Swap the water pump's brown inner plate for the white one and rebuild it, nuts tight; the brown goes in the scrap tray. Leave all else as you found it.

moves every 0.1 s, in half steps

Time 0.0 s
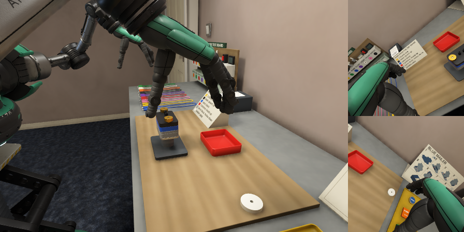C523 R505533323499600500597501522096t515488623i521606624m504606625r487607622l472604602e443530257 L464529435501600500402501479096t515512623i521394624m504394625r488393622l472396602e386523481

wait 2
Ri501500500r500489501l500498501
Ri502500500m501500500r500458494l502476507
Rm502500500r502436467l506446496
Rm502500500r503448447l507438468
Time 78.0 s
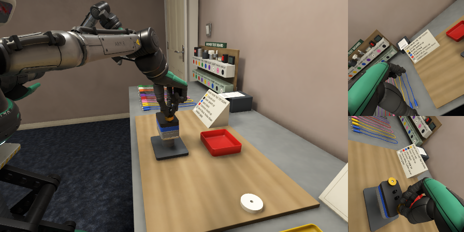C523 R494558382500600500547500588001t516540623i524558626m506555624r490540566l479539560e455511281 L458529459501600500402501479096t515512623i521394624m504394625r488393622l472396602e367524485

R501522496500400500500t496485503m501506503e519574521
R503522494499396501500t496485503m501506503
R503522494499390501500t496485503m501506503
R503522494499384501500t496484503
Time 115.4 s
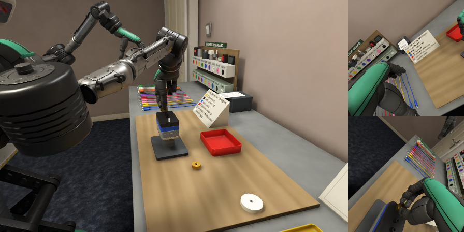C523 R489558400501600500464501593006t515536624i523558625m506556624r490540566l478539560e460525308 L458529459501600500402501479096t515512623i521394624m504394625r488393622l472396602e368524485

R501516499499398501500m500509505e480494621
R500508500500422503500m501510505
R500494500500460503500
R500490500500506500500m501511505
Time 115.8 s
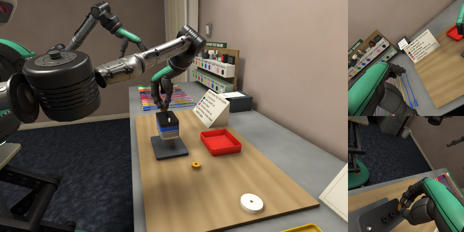C523 R490558400500600500422500563007t513536624i523558625m506558625r490540566l478539560e456522328 L458529459501600500402501479096t515512623i521394624m504394625r488393622l472396602e368524485

R500492500500550500500t501500500
R500496500501580499500m500499499e525512392
R500496500503598500500t502500500m500493497
R499496501503608500500
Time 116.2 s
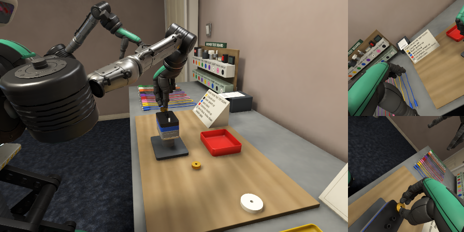C523 R490557400501600499462502592010t514536624i523558625m507563627r490540566l478539560e460524310 L458529459501600500402501479096t515512623i521394624m504394625r488393622l472396602e368525485

R499498501503608500500m499495498e497472412
R499498501503604500500
R499498501503602500500
R499500501503600500500
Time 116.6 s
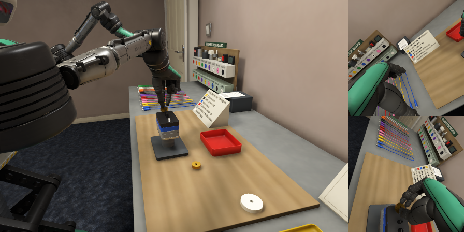C523 R490557400500600499527501596007t515536624i523558625m506558626r490540566l478539560e459517297 L458529459501600500402501479096t515512623i521394624m504394625r488393622l472396602e368524485

R500500503503602500500e492450517
R500498503503608500500
R500498503503614500500e491458568
R499500501501616501500
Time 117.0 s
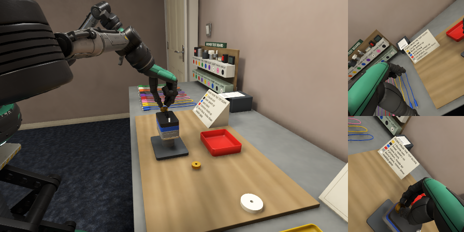C523 R490557401500600500591500542007t515536624i523558625m506558626r490540566l478539560e458507304 L458529459501600500402501479096t515512623i521394624m504394625r488393622l472396602e368524485

R500500500500618500500e483478602
R500500500499618501500
R500500500499618501500
R499502499500616503500e472532611
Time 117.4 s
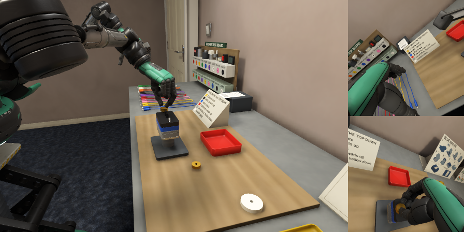C523 R491557400500600501592500461007t515536624i523558625m506558626r490540566l478539560e454506325 L458529459501600500402501479096t515512623i521394624m504394625r488393622l472396602e368524485

R497508497499600501500
R497520497499556501500
R499522499499502501500
R497520500499442501500m501500501
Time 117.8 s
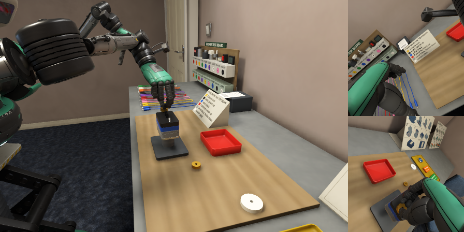C523 R491558400501600500568499426007t515535624i523558625m506557624r490540566l478539560e451510337 L458529459501600500402501479096t515512623i521394624m504394625r488393622l472396602e368524485

R497518503499402501500
R499516501499384501500m501502502e535492393
R499516501497380503500t498501500e526494390
R497516503497380503500e521510393
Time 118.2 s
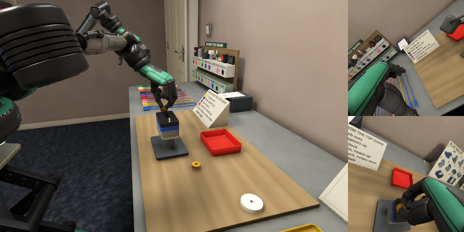C523 R491558400501600500598499482007t516535624i523558625m506556624r490540566l478539560e457508317 L458529459501600500402501479096t515512623i521394624m504394625r488393622l472396602e368524485

R497516500499382501500t498501500e515522399
R497516500499382501500t498501500m500503503e511536412
R497516500499384501500e508542430
R499516499499390501500m500504503e506546450
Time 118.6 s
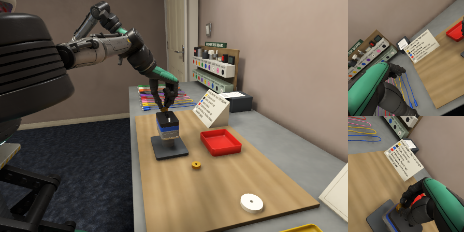C523 R490558401500600499573500568007t516535625i523558625m506556624r490540566l478539560e459513300 L458529459501600500402501479096t515512623i521394624m504394625r488393622l472396602e368524485

R500516497500394500500t497501500e505548472
R500516497500396500500m501505503
R500516497499398501500
R501516499499394501500t497501499m501506503
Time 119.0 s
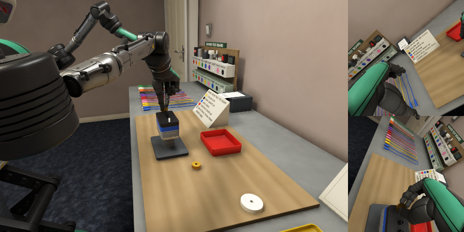C523 R489558401501600499509501600007t516536625i523558625m506556624r490540566l478539560e460522299 L458529459501600500402501479096t515512623i521394624m504394625r488393622l472396602e368524485

R501516499499386501500e501528581
R500516497500388503500m500506504e495508599
R501516499500398503500m500507504e484496614
R501512499499414501500
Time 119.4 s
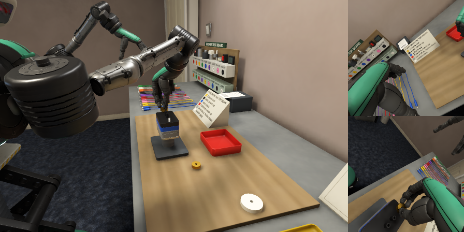C523 R489558400500600500437500578007t515535624i523558625m506556624r490540566l478539560e459523318 L458529459501600500402501479096t515512623i521394624m504394625r488393622l472396602e368525485

R501500499499448501500t498502500m501508505
R500490500
R499490499
R499494499t501499500
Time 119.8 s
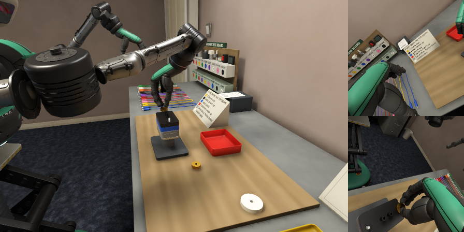C523 R490557400500600499422500562008t513537624i523558625m507563629r490540566l478539560e456521328 L459529459500600500402500479096t515512623i521394624m504394625r488393622l472396602e368525485

Rt502499500m500497498
Rm499495497
R500500500501510499500m499495497
R501500501501542499500
